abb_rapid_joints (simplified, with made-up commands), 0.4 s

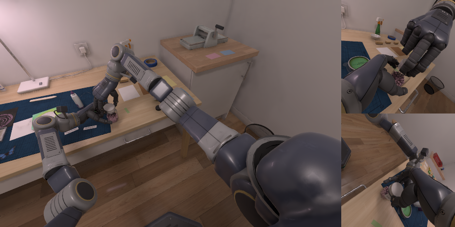R joints -3 82 -33 22 72 -95 -93, 630 3 135, 14 8 -99, -36 93 3, 39, tips 15 19 124, 23 72 125, 6 74 125, -10 43 56, -22 42 51. L joints -10 52 30 46 47 -81 -19, 641 10 81, -26 -82 -52, -92 37 -13, 72, tips 15 -3 125, 24 -90 125, 6 -90 125, -10 -40 66, -21 -39 59. Torso joints 454. Camera 106 -37 566, 61 -32 -73, -46 -89 0
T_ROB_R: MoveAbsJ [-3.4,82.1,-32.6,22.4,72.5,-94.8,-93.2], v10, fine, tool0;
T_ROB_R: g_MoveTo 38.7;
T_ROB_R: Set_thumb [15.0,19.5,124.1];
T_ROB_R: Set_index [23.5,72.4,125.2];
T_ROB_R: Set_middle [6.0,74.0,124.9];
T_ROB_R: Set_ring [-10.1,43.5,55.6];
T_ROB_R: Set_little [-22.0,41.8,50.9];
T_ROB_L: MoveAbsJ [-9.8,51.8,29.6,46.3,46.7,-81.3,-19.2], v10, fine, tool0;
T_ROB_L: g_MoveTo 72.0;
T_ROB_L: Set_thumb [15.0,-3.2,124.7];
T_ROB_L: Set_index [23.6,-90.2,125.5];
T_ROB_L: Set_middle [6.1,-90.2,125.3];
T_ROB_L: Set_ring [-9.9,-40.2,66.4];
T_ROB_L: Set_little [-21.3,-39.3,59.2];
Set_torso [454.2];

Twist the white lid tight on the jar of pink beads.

T_ROB_R: MoveAbsJ [-3.1,81.7,-32.6,23.1,72.5,-94.9,-92.9], v10, fine, tool0;
T_ROB_R: g_MoveTo 23.6;
T_ROB_R: Set_thumb [17.1,51.4,114.1];
T_ROB_R: Set_index [22.0,55.2,120.2];
T_ROB_R: Set_middle [6.0,59.3,120.4];
T_ROB_R: Set_ring [-10.2,43.7,55.3];
T_ROB_R: Set_little [-21.3,41.0,51.5];
T_ROB_L: MoveAbsJ [-9.9,51.7,29.6,46.4,46.7,-81.3,-19.2], v10, fine, tool0;
T_ROB_L: g_MoveTo 71.9;
T_ROB_L: Set_thumb [15.1,-3.3,124.9];
T_ROB_L: Set_index [23.6,-90.4,125.4];
T_ROB_L: Set_middle [6.8,-90.5,125.3];
T_ROB_L: Set_ring [-10.0,-40.2,66.6];
T_ROB_L: Set_little [-21.0,-39.3,59.1];
